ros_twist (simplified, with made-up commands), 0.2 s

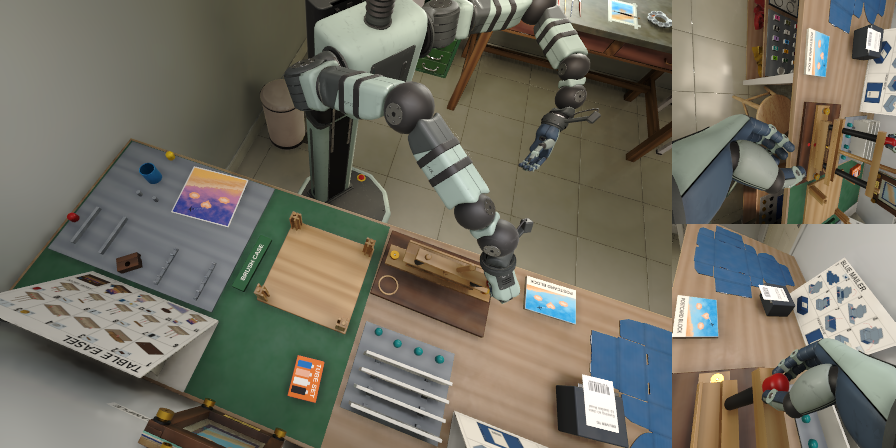R 690 -106 236, -12 27 -96, 97 -19 -17, 17, tips 13 23 104, 18 53 106, 3 53 105, -9 36 47. L 512 225 243, 13 -99 -4, -35 -8 93, 20, tips 12 -23 105, 18 -55 105, 3 -55 105, -10 -56 102. Base. Camera 613 -539 962, -32 27 -91, 58 81 3

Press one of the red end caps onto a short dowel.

right_twist: {linear: {x: 0.000, y: 0.000, z: 0.000}, angular: {x: 0.00, y: 0.00, z: 0.00}}
right_gripper: {position: 0.019}
right_thumb: {thumb_x: -0.001, thumb_y: -0.037, thumb_z: 0.004}
right_index: {index_x: -0.001, index_y: 0.022, index_z: 0.005}
right_middle: {middle_x: -0.003, middle_y: 0.025, middle_z: 0.005}
right_ring: {ring_x: 0.000, ring_y: 0.000, ring_z: 0.000}
left_twist: {linear: {x: 0.000, y: 0.000, z: 0.000}, angular: {x: 0.00, y: 0.00, z: 0.00}}
left_gripper: {position: 0.019}
left_thumb: {thumb_x: 0.000, thumb_y: 0.000, thumb_z: 0.000}
left_index: {index_x: 0.000, index_y: 0.000, index_z: 0.000}
left_middle: {middle_x: 0.000, middle_y: 0.000, middle_z: 0.000}
left_ring: {ring_x: 0.000, ring_y: 0.000, ring_z: 0.000}
cmd_vel: {linear: {x: 0.000, y: 0.000}, angular: {z: 0.00}}
